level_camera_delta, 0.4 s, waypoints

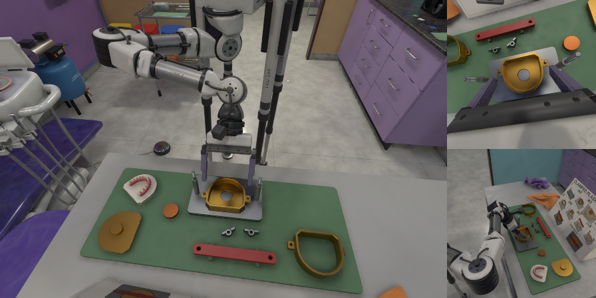R 4 476 330, -7 82 -57, -99 0 12, 110. Base. Camera 565, -1 74 67, 100 1 0

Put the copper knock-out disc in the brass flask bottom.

R460440470501500500460 B500500500
